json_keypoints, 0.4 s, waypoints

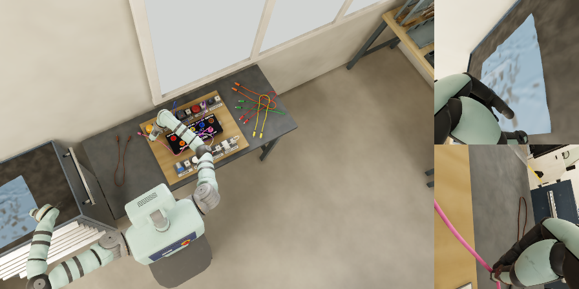R 562 -143 891, 31 21 -93, -57 82 0, 0, tips 12 34 105, 14 40 105, 6 37 56. L 360 500 1061, -16 20 -97, -77 -64 0, 10, tips 13 -24 104, 13 -56 105, 5 -36 62. Base. Camera -149 -45 2694, 26 -22 -94, -48 -88 7
{"right": {"points": [524.4, -168.6, 1002.3, 567.8, -151.5, 891.3, 556.5, -135.0, 891.2], "thumb": [11.8, 33.7, 105.3], "index": [14.5, 40.4, 104.6], "middle": [5.7, 36.8, 56.1]}, "left": {"points": [379.4, 476.2, 1177.5, 348.6, 490.4, 1061.4, 371.6, 509.5, 1061.5], "thumb": [13.2, -23.6, 104.0], "index": [12.6, -56.0, 105.1], "middle": [5.5, -36.2, 62.5]}, "base": [0.0, 0.0, 0.000]}

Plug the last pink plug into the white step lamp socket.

{"right": {"points": [525.3, -168.4, 1062.6, 567.9, -151.7, 951.2, 556.5, -134.8, 951.3], "thumb": [13.3, 42.5, 102.6], "index": [15.5, 34.2, 102.2], "middle": [5.7, 36.7, 55.6]}, "left": {"points": [379.6, 474.6, 1178.1, 349.0, 489.5, 1062.1, 371.9, 508.7, 1062.4], "thumb": [13.1, -23.4, 104.0], "index": [13.5, -55.4, 105.5], "middle": [5.5, -36.2, 62.7]}, "base": [0.0, 0.3, 0.000]}
